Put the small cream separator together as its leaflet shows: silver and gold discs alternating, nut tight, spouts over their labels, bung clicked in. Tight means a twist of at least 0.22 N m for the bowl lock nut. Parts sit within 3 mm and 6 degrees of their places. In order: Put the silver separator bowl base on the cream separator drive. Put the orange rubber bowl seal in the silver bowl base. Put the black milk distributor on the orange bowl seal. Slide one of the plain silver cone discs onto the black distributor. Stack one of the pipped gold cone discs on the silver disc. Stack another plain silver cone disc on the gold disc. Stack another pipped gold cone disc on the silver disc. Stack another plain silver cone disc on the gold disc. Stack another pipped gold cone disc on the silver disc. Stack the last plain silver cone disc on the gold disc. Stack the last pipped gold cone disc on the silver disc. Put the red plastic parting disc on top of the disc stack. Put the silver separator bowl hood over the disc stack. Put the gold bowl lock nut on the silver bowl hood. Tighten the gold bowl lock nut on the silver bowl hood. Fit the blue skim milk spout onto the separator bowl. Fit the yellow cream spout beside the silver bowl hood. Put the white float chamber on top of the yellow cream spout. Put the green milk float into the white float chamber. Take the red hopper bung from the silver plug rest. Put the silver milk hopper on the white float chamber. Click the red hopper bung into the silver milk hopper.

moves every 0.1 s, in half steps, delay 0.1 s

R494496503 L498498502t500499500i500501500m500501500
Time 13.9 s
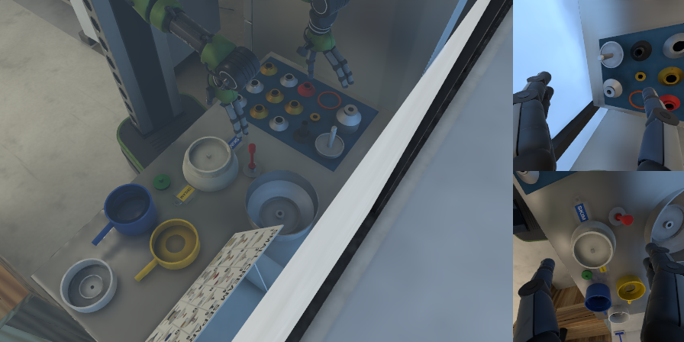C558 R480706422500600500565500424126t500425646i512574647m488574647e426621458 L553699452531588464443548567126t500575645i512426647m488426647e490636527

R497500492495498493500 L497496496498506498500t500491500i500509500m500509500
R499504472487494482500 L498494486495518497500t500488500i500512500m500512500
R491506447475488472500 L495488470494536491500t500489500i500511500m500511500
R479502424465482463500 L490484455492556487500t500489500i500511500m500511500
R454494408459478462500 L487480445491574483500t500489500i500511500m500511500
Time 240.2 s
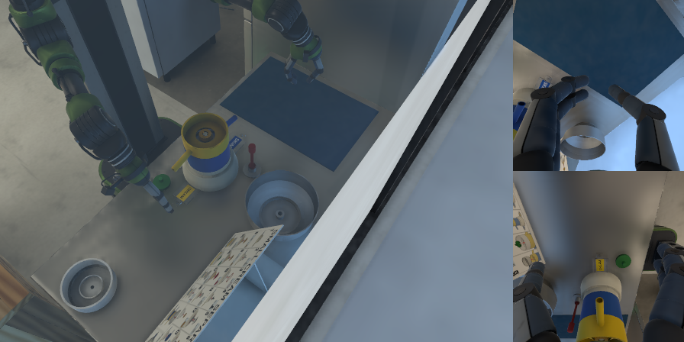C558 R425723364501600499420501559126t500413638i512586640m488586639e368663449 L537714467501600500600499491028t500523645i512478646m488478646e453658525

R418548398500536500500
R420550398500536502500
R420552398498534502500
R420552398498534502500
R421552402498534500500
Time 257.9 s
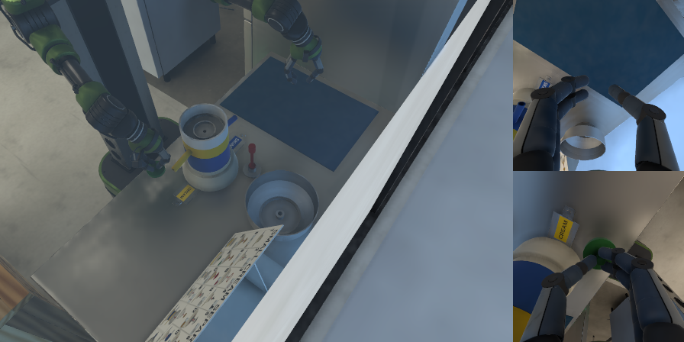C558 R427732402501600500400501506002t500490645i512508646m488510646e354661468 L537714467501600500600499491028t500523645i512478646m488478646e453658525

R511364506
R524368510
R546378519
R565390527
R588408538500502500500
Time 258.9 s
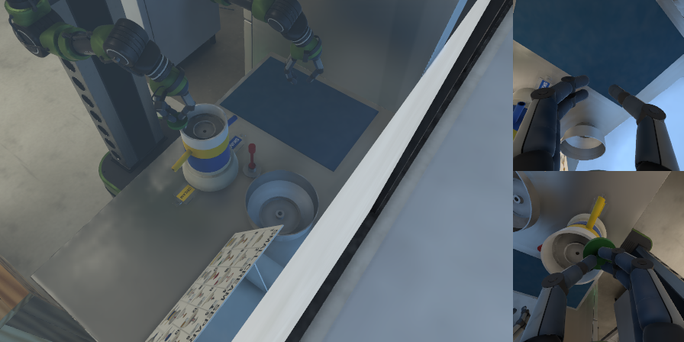C558 R455692413500600500400500508002t500490645i512508646m488510646e368663454 L537714467501600500600499491028t500523645i512478646m488478646e453658525

R555552523
R524564512
R505562503
R496548503
R498528500
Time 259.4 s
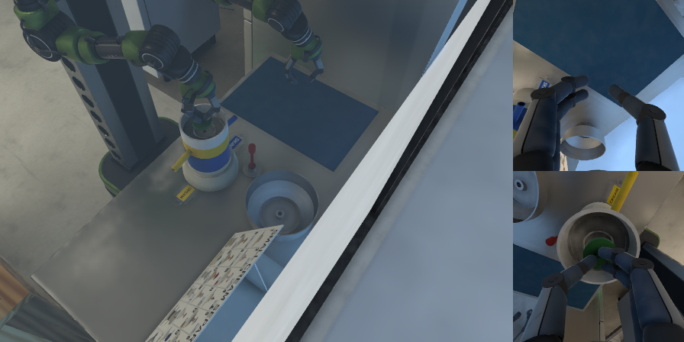C558 R465703417500600500400500508002t500490645i512508646m488510646e370663453 L537714467501600500600499491028t500523645i512478646m488478646e453658525

hold
hold
hold
hold
R498498502498500502500
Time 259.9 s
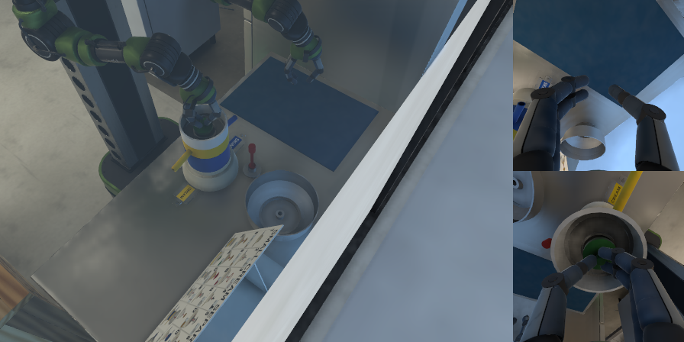C558 R465705417500600500400500508002t500490645i512508646m488510646e369663453 L537714467500600500600499491028t500523645i512478646m488478646e453658525

R502500502499500504500
R504502501
R504504499501500504500
R502504500
hold
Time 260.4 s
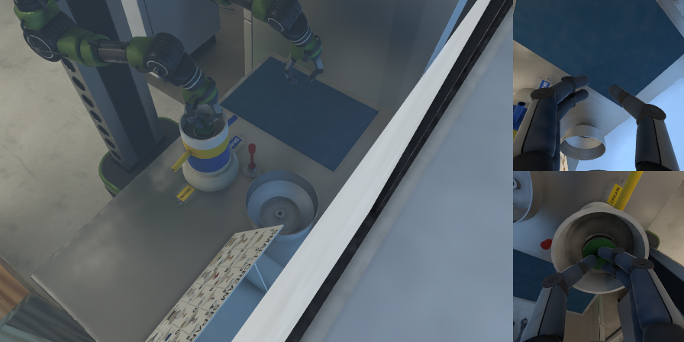C558 R466706417497600500400497508002t500490645i512508646m488510646e371663452 L537714467501600500600499491028t500523645i512478646m488478646e453658525

hold
Ri500497499m500495498
hold
hold
R500504500
R500508500
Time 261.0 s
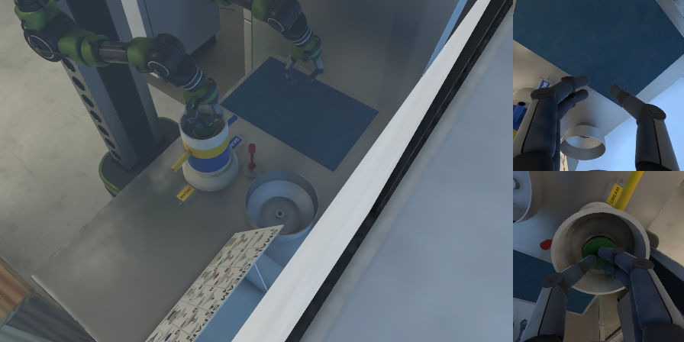C558 R466706417497600500400497508002t500490645i512509646m488510646e371663452 L537714467501600500600499491028t500523645i512478646m488478646e453658525

R500512500
R498512502t500504498i500498499m500496498
R498510502t500501500i500499500m500499500
Rt500499500i500501500m500501500
Rt500498500i500502500m500502500
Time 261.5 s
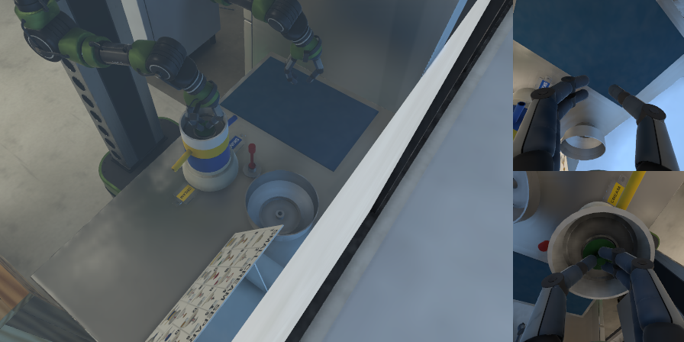C558 R466709417497600500400497508003t500489645i512509647m488510647e371663452 L537714467501600500600499491028t500523645i512478646m488478646e453658525

R498498500t500497500i500504500m500503500
Rt500496500i500505500m500504500
Rt500494500i500509500m500507500
Rt500495500i500507500
Ri500504500m500504500
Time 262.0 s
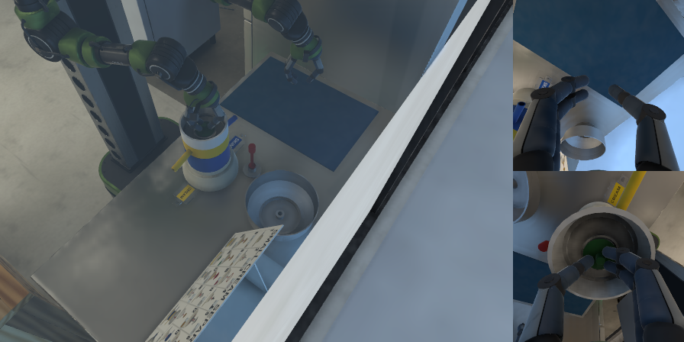C558 R466709417497600500400497508017t500483645i512517646m488517646e371663452 L537714467501600500600499491028t500523645i512478646m488478646e453658525

Rt500498500m500501500
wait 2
R498480502 L493492493500504500500
R498458500t500495500i500505500m500505500 L485486482500508500500
R503426493500500498500t500490500i500510500m500510500 L464490455500518500500
R511408480499500492500 L446500432500526500500
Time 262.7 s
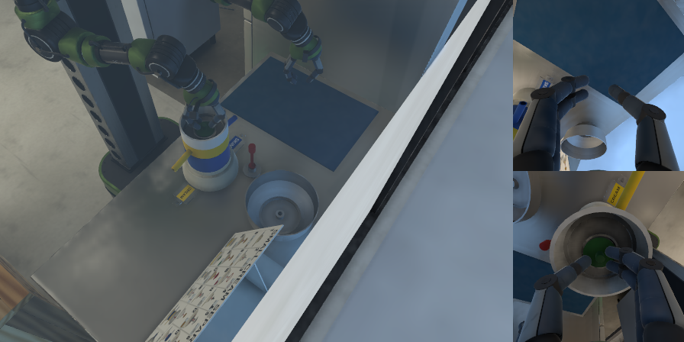C558 R466705417498600500400498508024t500479645i512520646m488520647e372663452 L536713465500600500599500488028t500523645i512478646m488478646e453658524

R529416453497502482500 L432512410500534500500
R548444423497502470500 L425518401500536500500
R561488403498502464500 L422520398500538500500
R568524395497502460500 L422522396500538502500
R564554398495502460500 L424522395500538502500
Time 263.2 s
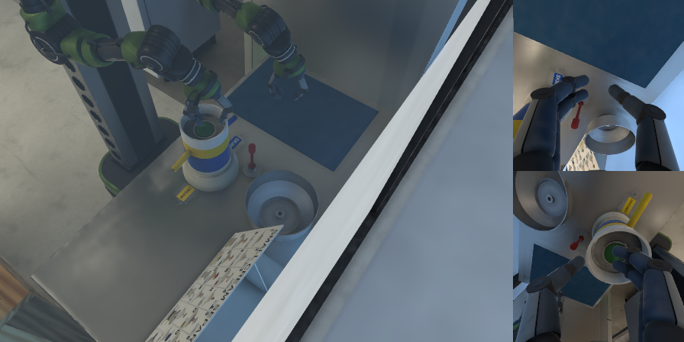C558 R475693404515599499401515509039t500471645i512528646m488528647e378662447 L522716446501600500593500464028t500523645i512478646m488478646e450657518

R561574405495502460500 L422524400500538502500
R555590416496500464500 L425522401498538500500
R548602425497502468500 L428520409498536500500
R540610436495502472500 L437516417498532500500
R533614446496502476500 L446516432498526500500
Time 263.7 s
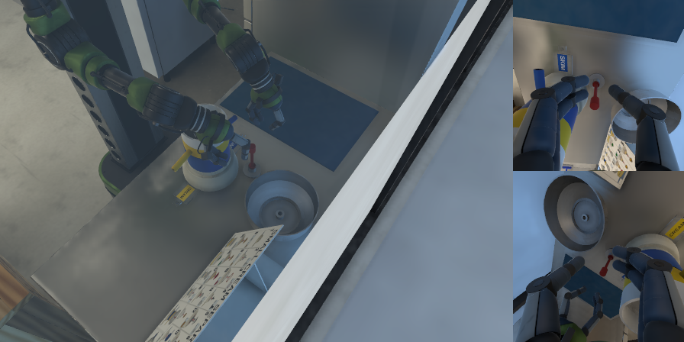C558 R489710384540592497409540509040t500471645i512528646m488528647e384660440 L506721424500600501580501440028t500523645i512478646m488478646e449654508

R523608458497502482500 L461512450498520500500
R515594471498502488500 L472508466498514500500
R510572484497502492500 L485502482
R505550493
R502528498
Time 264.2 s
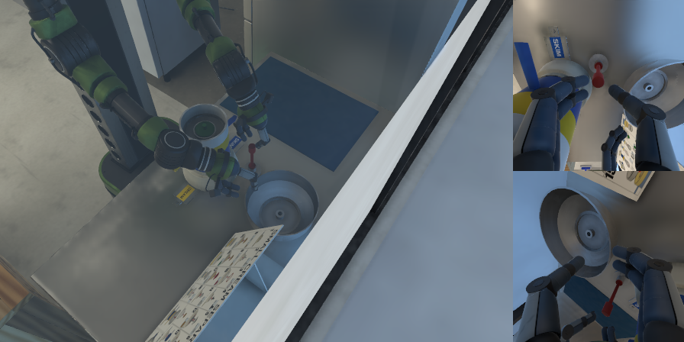C558 R494730376549587495414549509040t500471645i512528646m488528647e391657433 L499723414500600501572500430028t500523645i512478646m488478646e449652504

R500512500500500498500
hold
hold
hold
hold
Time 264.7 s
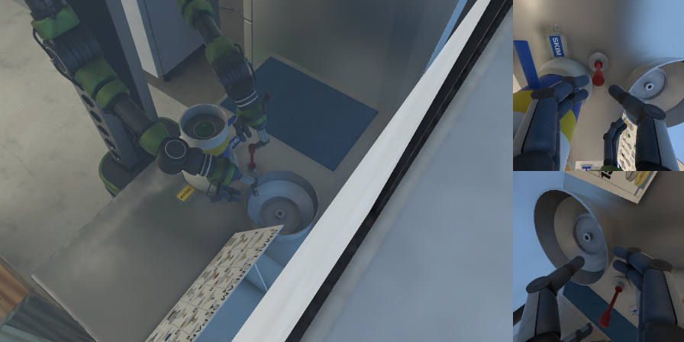C558 R494733375550586495414550509040t500471645i512528646m488528647e392656431 L499723414500600500572500430028t500523645i512478646m488478646e449652504

hold
R499496504
R501496506 L501500504
hold
hold
R498498502
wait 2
L498518502
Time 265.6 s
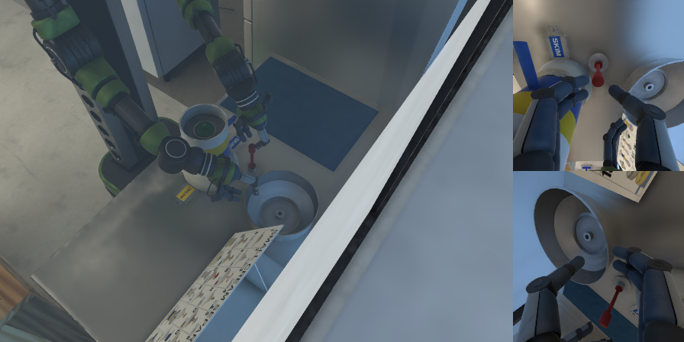C558 R494733376550586495414550509040t500471645i512528646m488528647e392656432 L499723414500600500572500430028t500523645i512478646m488478646e449652504

L500538502
L500552502
L500550502
L499534504
hold
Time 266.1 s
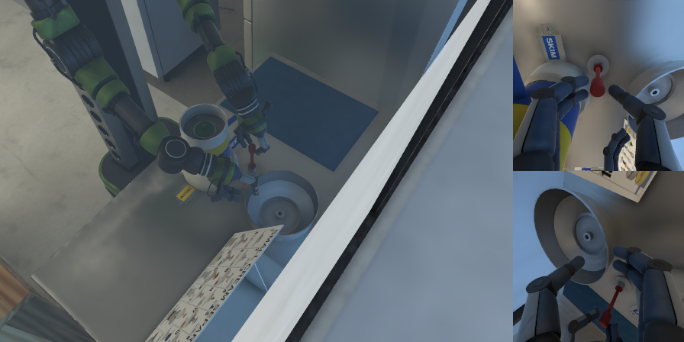C558 R494733376550586495414550509040t500471645i512528646m488528647e392656432 L499733414500600501572500430028t500523645i512478646m488478646e451650501

hold
Lt500496500i500504500m500504500
Lt500495500i500505500
Lt500495500m500505500
Lt500495500i500505500m500505500
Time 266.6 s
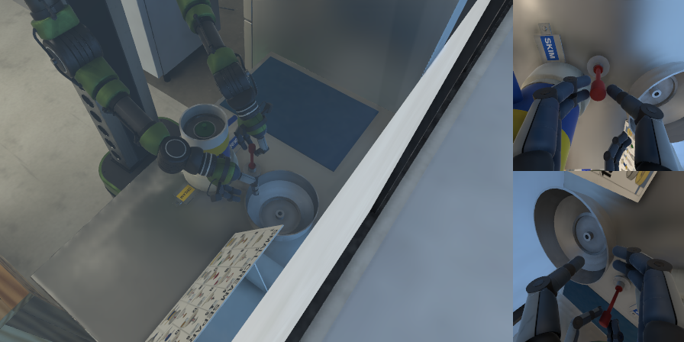C558 R494733376550586495414550509040t500471645i512528646m488528647e392656432 L499733415500600500572500430020t500519645i512482647m488482646e451650501

Lt500495500i500505500m500504500
Lt500495500i500505500m500505500
Lt500499500i500501500m500501500
Lt500487494i500510496m500510496
Lt500475486i500519491m500519491
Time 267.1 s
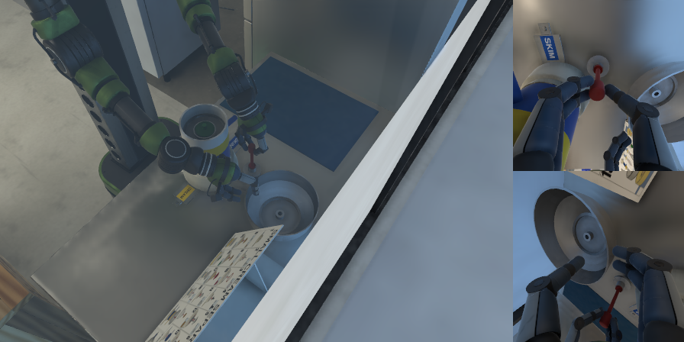C558 R494733376550586495414550509040t500471645i512528646m488528647e392656432 L499733415500600500572500430014t500516646i512485647m488485647e451650501

Lt500467479i500526486m500526487
Lt500469481
Li500526487m500526487
Lt500471483
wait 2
R498514502 L500486502
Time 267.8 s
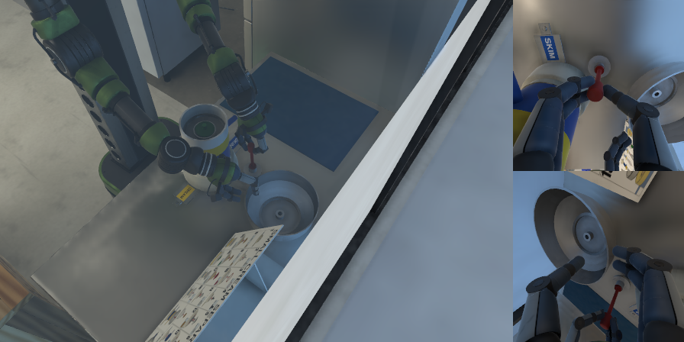C558 R494733376550586495414550509040t500471645i512528646m488528647e392656432 L499733415500600500572500430010t500513644i512486646m488485646e451650501

R496532503 L500474502
R496546503 L500466502
R498550502 L501462508
R498546502 L507456529500492500500
R500540502t500503500i500496500m500496500 L514448557500484500500
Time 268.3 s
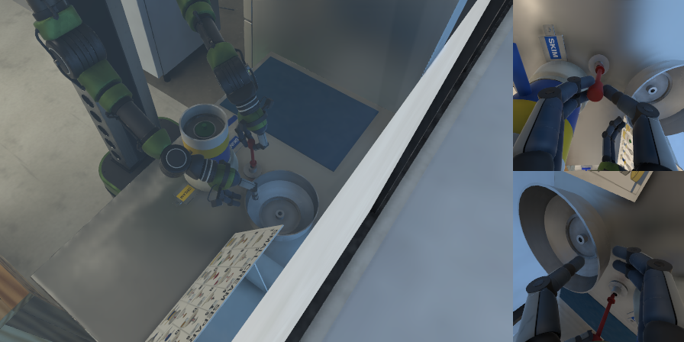C558 R494742376550586495414550509040t500471645i512528646m488528647e397653427 L500726416500600500572500431010t500513644i512486646m488485646e449652504

R498524502t500504500i500495500m500495500 L523438585500474500500
Rt500504500m500495500 L528432607500470500500
Rt500504500i500495500m500495500 L532428618500466500500
Rt500504500i500495500m500495500 L532428620502466500500
Rt500504500i500495500m500495500 L532428620502464500500
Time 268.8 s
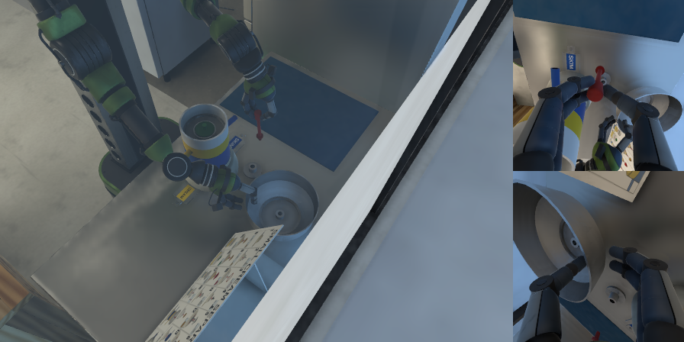C558 R494745376550586495414550509028t500477645i512522646m488521647e400651424 L505712437500600499585500448010t500513644i512486646m488485646e445659520

Rt500504500i500495500m500495500 L532430620502464502500
Rt500504500i500495500m500495500 L534432618502466502500
Rt500504500i500495500m500495500 L531434614502466500500
Rt500504500i500495500m500495500 L529440603502470500500
Rt500504500i500495500m500495500 L523450589502474500500
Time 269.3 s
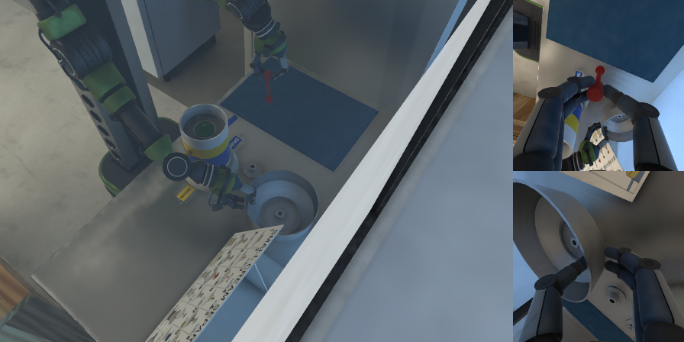C558 R494745376550586495414550509015t500483645i512515647m488514647e401651424 L512698461500600500596500471010t500513644i512486646m488485646e441662531

Rt500504500i500495500m500495500 L517462566502480500500
Rt500504500i500495500m500495500 L512474547502486500500
Rt500504500i500495500m500495500 L506486525
Rt500504500i500495500m500495500
Rt500504501i500495500m500500499 Lt500472484i500527486m500527486
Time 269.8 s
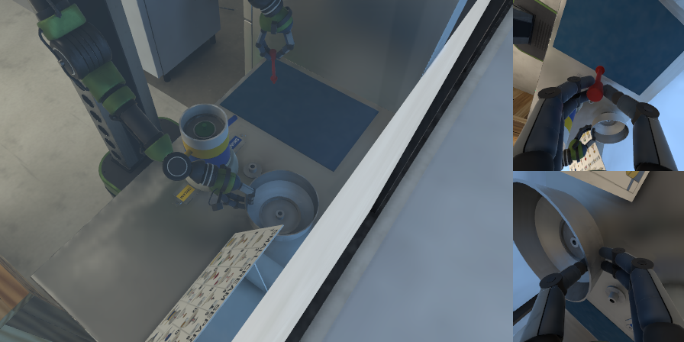C558 R494745376550586495414550509003t500488645i512508647m488509647e400651424 L515693471500600500598500480010t500513644i512486646m488485646e440662534

Rt500505498i500496498m500494498 L498498502
Rt500518490i500486492m500484492
R498494502t500528481i500477486m500475487
R498478502t500530479i500476486m500474485
R497456505t500530480
R488424510 L498498502
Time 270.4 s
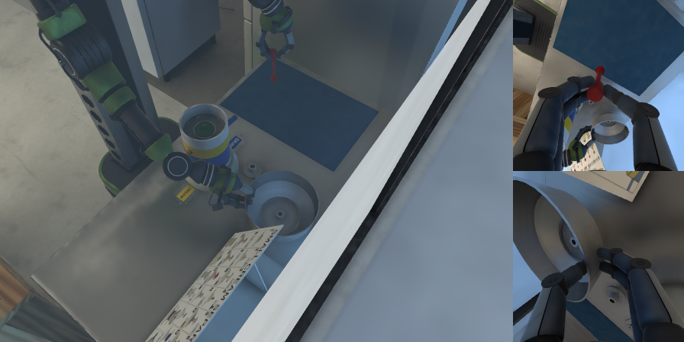C558 R494744376549587495414550509000t500490644i512506646m488506646e398653427 L515693471500600501598500480010t500513644i512486646m488485646e440662534

R479394518
R466374524i500476486
R461366531
R455368536
R452372541
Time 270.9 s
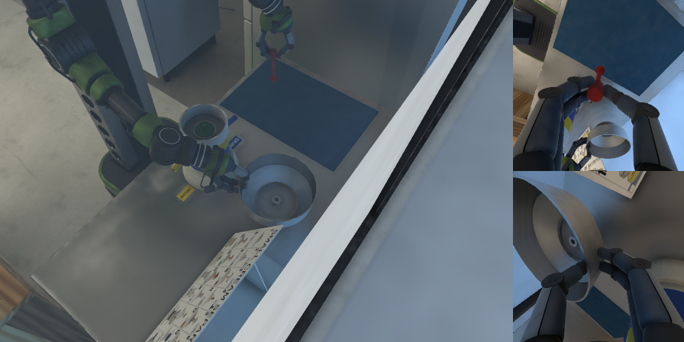C558 R489722380549587495413549509000t500490644i512506646m488506646e381661441 L515693471500600501598500480010t500513644i512486646m488485646e440662534

R446376544
R441378548
R436382553
R431388558500498498500
R425396561
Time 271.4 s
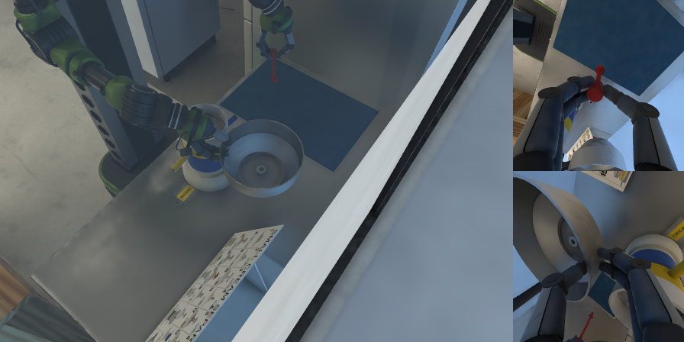C558 R476696390549587494414549509000t500490644i512506646m488506646e368663453 L515693471500600501598500480010t500513644i512486646m488485646e440662534

R418406567
R411422574
R404438579502498498500
R401464584
R400488582
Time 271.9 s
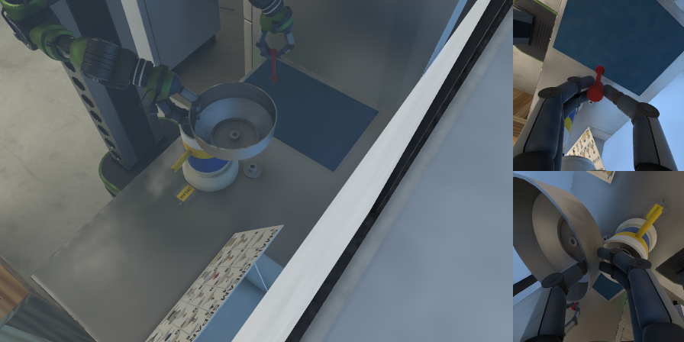C558 R458679404549587495413549509000t500490644i512506646m488506646e352661467 L515693471500600501598500480010t500513644i512486646m488485646e440662533

R411512574500496498500 Lt500473485
R425526563
R447528545
R465524530
R481514517
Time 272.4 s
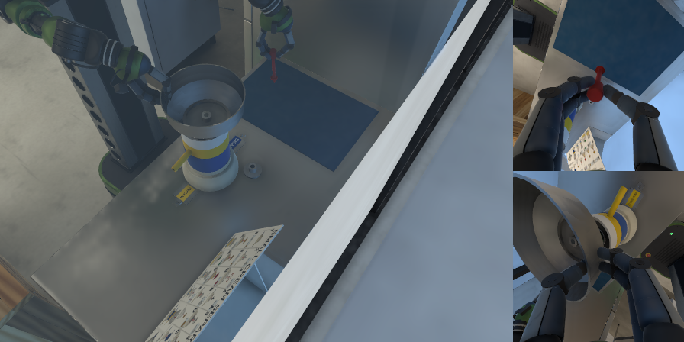C558 R441682418549587495413549507000t500490644i512506646m488506646e337655483 L515693471500600500598500480010t500513644i512486646m488486646e441662533

hold
R495500505501500496500
hold
Rt500530480m500476487
R498498502
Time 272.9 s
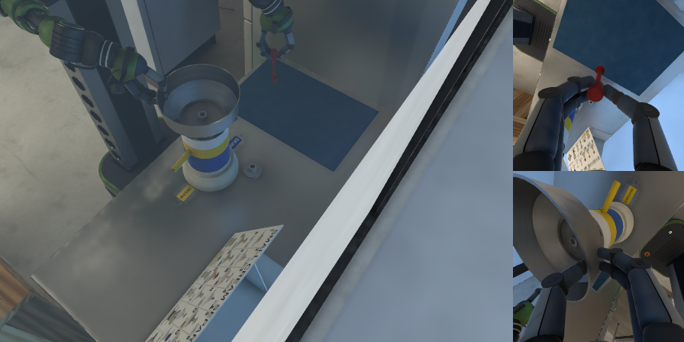C558 R440684419550587496414550507000t500490644i512506646m488506646e336654484 L515693471500600501598500480010t500513644i512486646m488486646e440662533

Li500527485m500528485
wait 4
R498498500
hold
hold
hold
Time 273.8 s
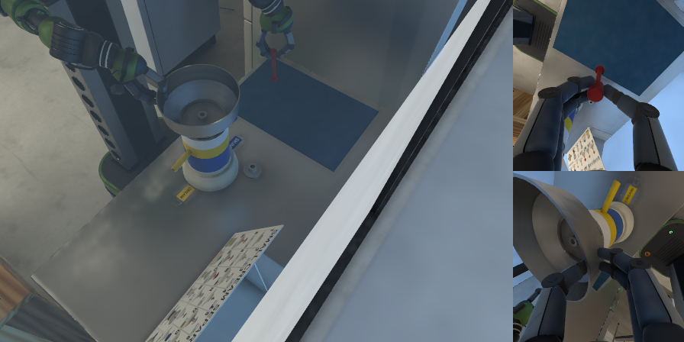C558 R440684419550587496414550508000t500490644i512506646m488506646e337654484 L515693471500600501598500480010t500513644i512487646m488486646e440662533

R497504505498500498500
R495512507496500501500
R495516509
R497516505
R498514502
R498516502500500500500t500524486i500482491m500482491
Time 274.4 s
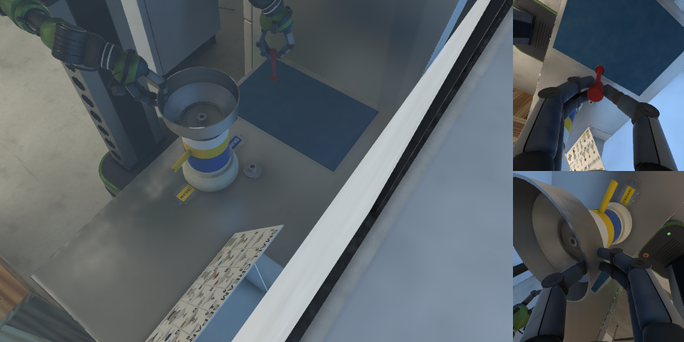C558 R439687420549587495413549507000t500490644i512506646m488506646e335653484 L515693471500600501598500480010t500513644i512487646m488486646e440662533

Rt500509496i500494497m500494497
R498504502t500499500i500501500m500501500
Rt500498500i500502500m500502500
Rt500497500i500503500m500503500 Lt500473486
Rt500496500i500504500m500504500
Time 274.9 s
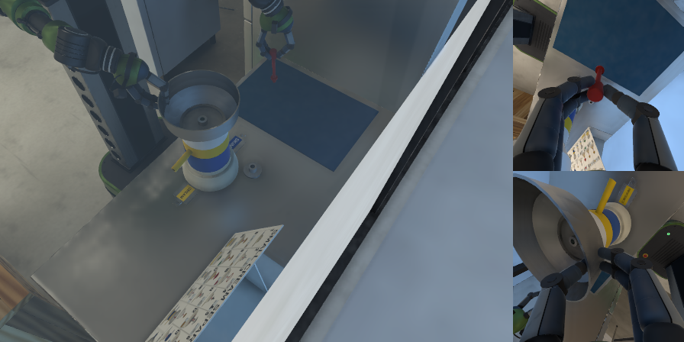C558 R439689420548587495413549507003t500488645i512508646m488508646e335653484 L515693471500600501598500480010t500513644i512487646m488486646e440662533

Rt500487500i500515500m500515500
hold
Rt500493501i500511501
hold
hold
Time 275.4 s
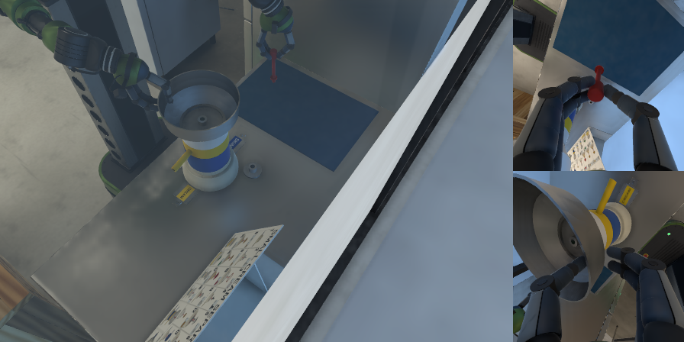C558 R439689420549587495413549507029t500476645i512522646m488522646e335653484 L515693471500600501598500480010t500513644i512487646m488486646e441662533

hold
hold
R498474502 L498472500
R498450500 L496444499
R495430493500502502500 L486412488500504500500
R489428482501506504500 L476396478500508500500
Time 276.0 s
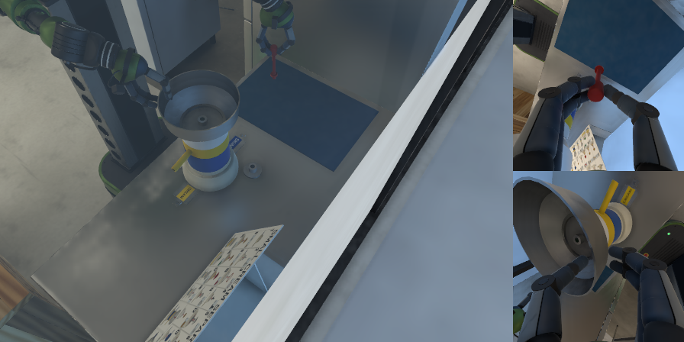C558 R439683420549587495413549507029t500476646i512523647m488523646e336653484 L515685470500600500598500480010t500514644i512487646m488486646e442662532

R478442451502512512500 L461388462500512500500
R466462420503520520500 L451392451500516500500
R456486396504524526500 L441400439500518502500
R450504387507528529500 L436410432500522502500
R450516385507528529500 L428420425500524502500
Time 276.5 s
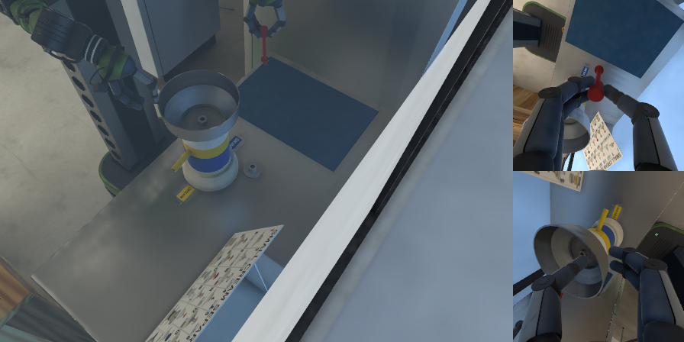C558 R432676403535593492409536520029t500476646i512523647m488523646e349659478 L505663459500600500595500469010t500514644i512487645m488486646e447659521

R450520385509528529500 L424430420500526500500
R450524387509528529500 L417440417500526500500
R450526387511526529500 L415452415500526500500
R453528390511526527500 L412466411500528502500
R456528396510524525500 L412482409498528502500
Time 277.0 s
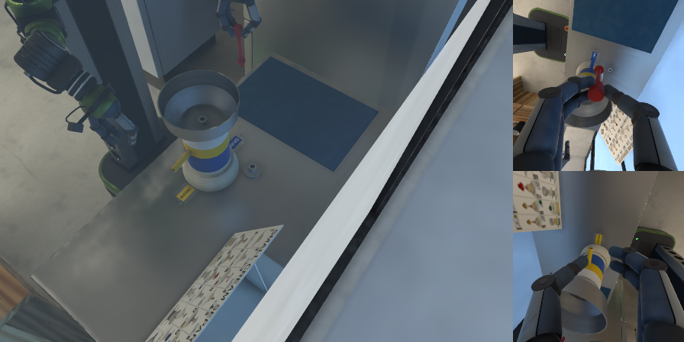C558 R422681378514599495410515541029t500476646i512523647m488523646e363663460 L488651441501600501587500451010t500514644i512487645m488486646e446654507

R463526411510522521500 L414502409498530502500
R467522426507518517500 L416522413498528500500
R475516447506514513500 L424546424498526500500
R484510464504510510500 L434564436498522500500
R491504483 L450572454498516500500
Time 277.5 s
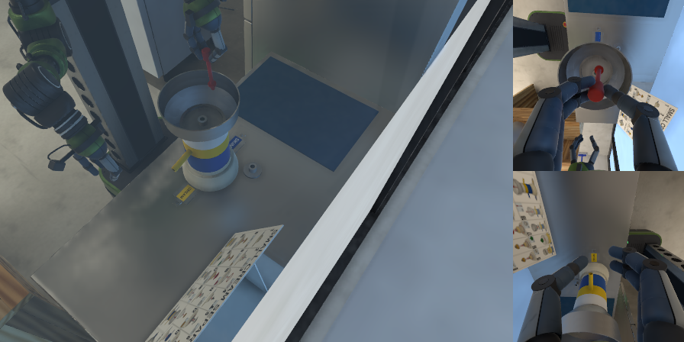C558 R415687362501600500415501553029t500476646i512523647m488523646e369663446 L470657422500600501575500434010t500514644i512487645m488486646e440652501

R497500494 L466570469498512500500
L479558483
L488542492498504502500
L493524497
hold
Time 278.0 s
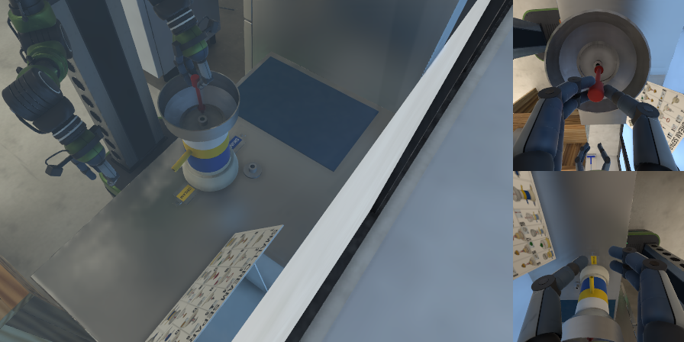C558 R414687361500600500415500553029t500476646i512523647m488523646e369663445 L465669417500600501572501430010t500514644i512487645m488486646e438654504

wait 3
R499498504
hold
R499498506
hold
hold
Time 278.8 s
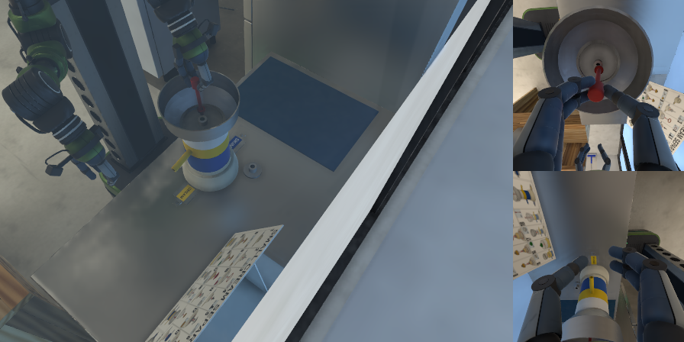C558 R414687362500600500415500553029t500476646i512523647m488523646e369663446 L465669417499600500571501430010t500514644i512487645m488486646e438654504

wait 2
L498502502502500500500t500473486m500528484
L500504502
L500508502504500501500
L501510504
L501512504502500502500
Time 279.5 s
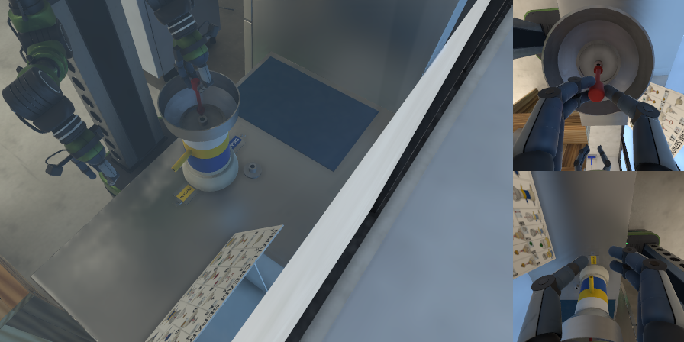C558 R414687362500600500415500553029t500476646i512523647m488523646e369663446 L465670417499600502571502430010t500514644i512487645m488486645e438653503

L501512504
L499512504
L499512504
L499514504
L501514504
